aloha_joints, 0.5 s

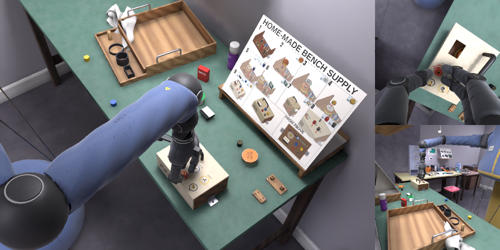R joints 96 55 -109 104 -76 0 88, 727 -406 114, 0 0 -100, 65 76 0, 18, tips 0 -21 177, 15 19 178, -15 19 178. Torso joints 751. Base. Camera 608 -994 1159, 13 58 -80, 98 -22 0
[1.683, 0.968, -1.908, 1.808, -1.324, -0.003, 1.536, 0.12, 0.000, -0.021, 0.177, 0.015, 0.019, 0.178, -0.015, 0.019, 0.178, 0.751, 0.000, 0.000, 0.000]

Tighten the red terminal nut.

[1.717, 0.954, -1.960, 1.797, -1.300, 0.021, 0.562, 0.12, 0.000, -0.021, 0.177, 0.015, 0.019, 0.178, -0.015, 0.020, 0.178, 0.752, 0.000, 0.000, 0.000]
